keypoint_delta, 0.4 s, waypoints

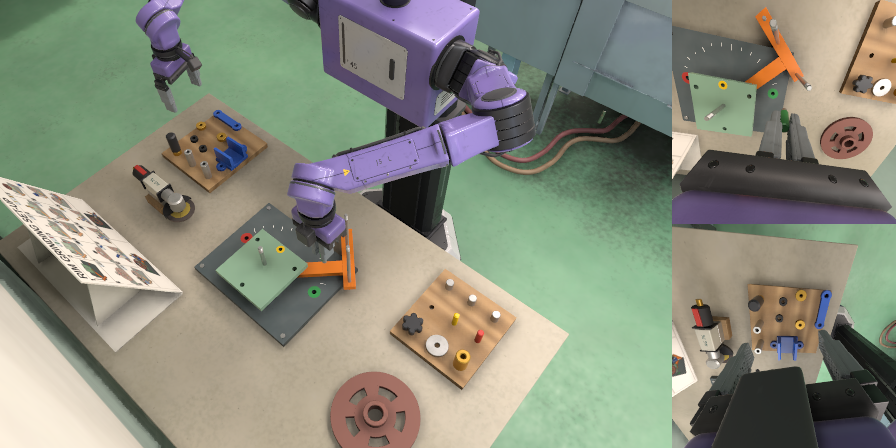R -422 943 1059, 0 100 0, 45 0 89, 94. L -65 941 587, 2 100 0, 75 -1 -66, 13. Base. Camera 1965, -3 82 57, 100 4 0

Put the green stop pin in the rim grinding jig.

R501500500 L469607505488500508507499491 B500500500
